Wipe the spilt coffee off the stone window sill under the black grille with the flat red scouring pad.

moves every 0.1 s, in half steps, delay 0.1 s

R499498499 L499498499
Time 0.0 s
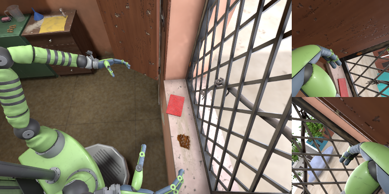C559 R504636270556510582582506443118t515472641i523610644m506610644e367629194 L452686406578508438443468424118t515527641i523390644m506390644e330621376

L509504489506504500500
L527510473511508501500
L552522450518514502500
L574532430525518504500
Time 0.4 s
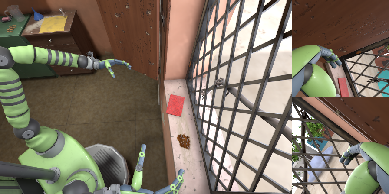C559 R504636270557510582582506443118t515472641i523610644m506610644e367629195 L455688403576512436441472425118t515527641i523390644m506390644e333621377

L589540417531522504500
L596546410531524504500
L598548408531524504500
L598550408531524504500
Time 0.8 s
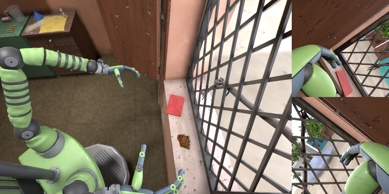C559 R504636270557510582582506443118t515472641i523610644m506610644e367629195 L469696389566525430432482429118t515527641i523390644m506390644e345625378

L598552408532522503500
L596556410532522503500
L596558413532522503500
L596562415532522503500
